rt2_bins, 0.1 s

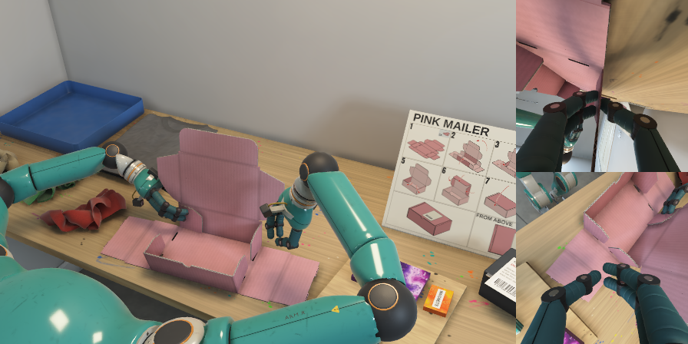R 500 -200 138, 6 42 -90, 58 72 38, 2, tips 0 -10 144, 12 9 145, -12 9 146. L 559 96 63, 0 -87 -49, 98 10 -19, 0, tips 0 4 144, 12 -11 146, -12 -14 144. Base. Camera -320 -630 954, 71 41 -57, 47 -88 -4

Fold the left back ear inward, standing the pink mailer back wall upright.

0 131 115 120 141 142 110 240 128 128 128 128 128 128 128 128 128 127 128 135 128 128 128 254 128 131 130 128 127 129 128 127 129 128 128 128
